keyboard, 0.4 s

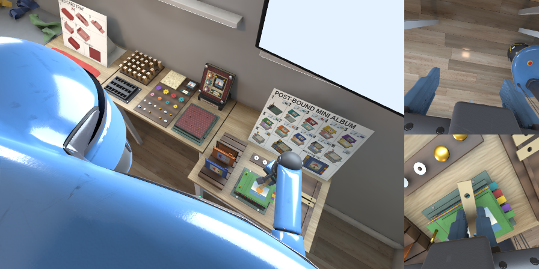R 294 848 228, 0 100 0, 58 0 -81, 17. L -467 738 502, 0 100 0, 84 0 -54, 94. Base. Camera 938, 0 88 47, 100 0 0

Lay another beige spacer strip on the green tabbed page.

R> a50 r3 s6 q16 x17
